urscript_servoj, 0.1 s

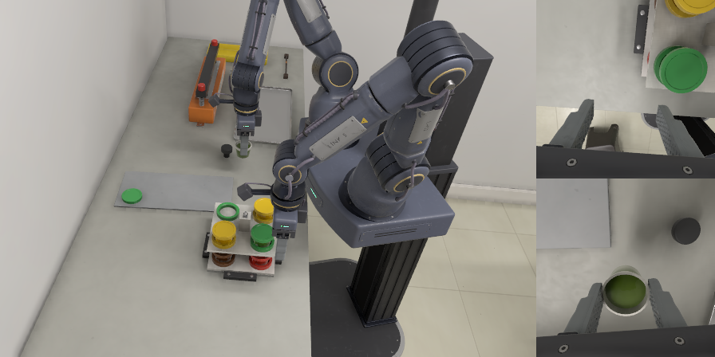R joints 7 29 14 134 -56 33 68, 315 -177 109, 0 0 -100, -17 -99 0, 47. L joints 6 13 1 130 -33 39 5, 323 250 164, 0 0 -100, -29 -96 0, 66. Torso joints 572. Base. Camera 587 934 962, -23 -73 -65, -97 24 8
servoj([0.1145, 0.5058, 0.2513, 2.3416, -0.9847, 0.5780, 1.1852]) # right
rq_move(147) # right
servoj([0.1041, 0.2350, 0.0170, 2.2756, -0.5798, 0.6828, 0.0794]) # left
rq_move(102) # left
set_torso([0.572])
set_base([0.000, 0.000, 0.0000])

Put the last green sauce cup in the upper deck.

servoj([-0.0184, 0.5813, 0.2991, 2.2493, -0.9157, 0.6471, 1.2735]) # right
rq_move(151) # right
servoj([0.1639, 0.1932, 0.0098, 2.2759, -0.5609, 0.6960, -0.0643]) # left
set_base([0.000, 0.000, 0.0001])
